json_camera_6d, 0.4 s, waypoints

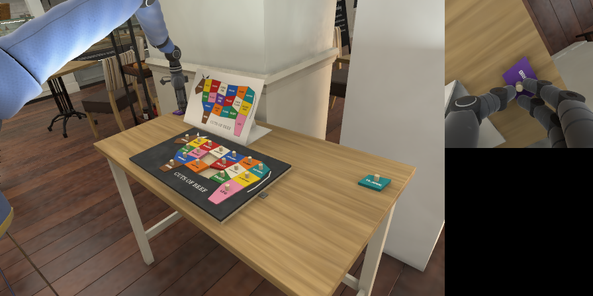R -201 -211 1408, 11 86 49, -16 -47 87, 5, tips 0 -16 176, 15 15 178, -15 8 178. Base. Camera 529, -10 -86 -49
{"arm": {"position": [-0.201, -0.211, 1.408], "rotation": [-0.981, 0.173, -0.091, -0.164, -0.474, 0.865], "gripper": 0.005, "thumb": [0.000, -0.016, 0.176], "index": [0.015, 0.015, 0.178], "middle": [-0.015, 0.008, 0.178]}, "base": [0.000, 0.000, 0.000]}

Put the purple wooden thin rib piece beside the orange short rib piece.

{"arm": {"position": [-0.203, -0.226, 1.400], "rotation": [-0.981, 0.173, -0.091, -0.164, -0.474, 0.865], "gripper": 0.000, "thumb": [0.000, -0.011, 0.175], "index": [0.015, 0.010, 0.177], "middle": [-0.015, 0.008, 0.177]}, "base": [0.000, 0.000, 0.000]}
